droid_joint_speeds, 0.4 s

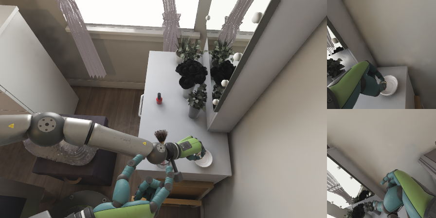R joints 126 37 -132 134 -163 77 21, 558 -104 429, 74 61 -27, 63 -77 -1, 34, tips 15 13 124, 15 80 125, 6 44 74, -10 40 66, -21 39 59. L joints 67 -10 -107 26 18 -23 103, 770 -87 62, 34 -28 -90, -94 -3 -35, 0, tips 15 -39 124, 16 -58 125, 7 -44 68, -10 -41 60, -21 -40 55. Camera 526 -188 824, 26 42 -87, 86 -51 2

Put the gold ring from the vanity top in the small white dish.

[0.00, 0.00, 0.00, 0.00, 0.00, 0.00, 0.00, 0.65, 0.000, 0.000, 0.000, 0.000, 0.000, 0.000, 0.000, 0.000, 0.000, 0.000, 0.000, 0.000, 0.000, 0.000, 0.000, -0.09, -0.09, 0.11, -0.23, -0.06, 0.12, -0.08, 1.00, 0.000, 0.000, 0.000, 0.000, 0.000, 0.000, 0.000, 0.000, 0.000, 0.000, 0.000, 0.000, 0.000, 0.000, 0.000]
